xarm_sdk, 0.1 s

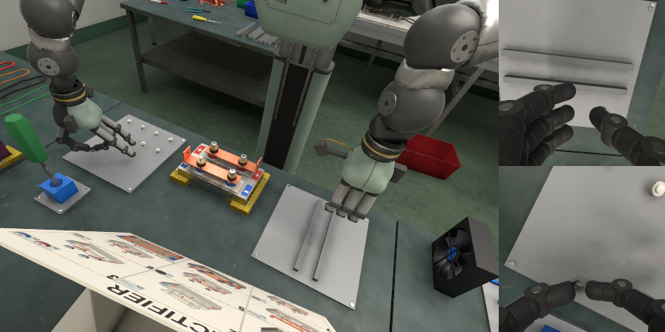R 626 -309 36, 0 0 -100, -61 79 0, 7, tips 0 -15 129, 23 88 139, 0 10 130, -23 93 138. L 525 281 119, 0 -1 -100, -100 -5 0, 13, tips 0 16 145, 23 -15 146, 0 -15 147, -23 -15 147. Base. Camera 903 200 517, -66 -23 -72, -44 89 12
right.set_servo_cartesian([625.8, -309.4, 36.2, 179.9, 0.3, -142.4])
right.set_gripper_position(50)
right.move_thumb(0.0, -14.8, 128.8)
right.move_index(23.0, 87.9, 139.5)
right.move_middle(0.0, 10.4, 130.4)
right.move_ring(-23.0, 92.6, 137.5)
left.set_servo_cartesian([525.3, 280.9, 119.1, 179.8, -0.4, -87.4])
left.set_gripper_position(90)
left.move_thumb(0.0, 16.4, 144.6)
left.move_index(23.0, -14.8, 146.4)
left.move_middle(0.0, -14.7, 146.5)
left.move_ring(-23.0, -14.7, 146.5)
base.move(0.0, 0.0, 0.0)

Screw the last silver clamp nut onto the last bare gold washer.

right.set_servo_cartesian([621.1, -297.4, 76.9, 179.9, 0.2, -128.3])
right.set_gripper_position(0)
right.move_thumb(0.0, -11.8, 127.7)
right.move_index(23.0, 86.2, 140.4)
right.move_middle(0.0, 7.5, 129.2)
right.move_ring(-23.0, 93.1, 137.3)
left.set_servo_cartesian([524.7, 281.0, 119.6, 179.8, -0.4, -87.4])
left.set_gripper_position(97)
left.move_thumb(0.0, 17.1, 144.9)
left.move_index(23.0, -15.2, 146.6)
left.move_middle(0.0, -14.9, 146.8)
left.move_ring(-23.0, -14.8, 146.7)
base.move(0.0, 0.1, 0.0)
